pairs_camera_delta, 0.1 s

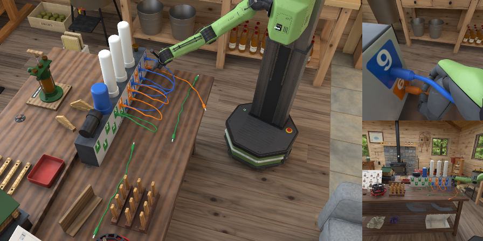R -176 -311 2239, -56 60 57, 26 -52 81, 0, tips 17 38 106, 19 54 109, 7 45 63, -10 43 56. Base. Camera 2345, 0 -65 -76

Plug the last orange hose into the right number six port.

position x=-5 y=-3 z=-1 rotation rx=+0.0 ry=+0.2 rz=+0.2 grip=+1 thumb thumb_x=+2 thumb_y=+15 thumb_z=-9 index index_x=+3 index_y=-15 index_z=-10 middle middle_x=+0 middle_y=+0 middle_z=+0 ring ring_x=+0 ring_y=+0 ring_z=+0 | base forward=+0 left=+0 turn_left=+0.0
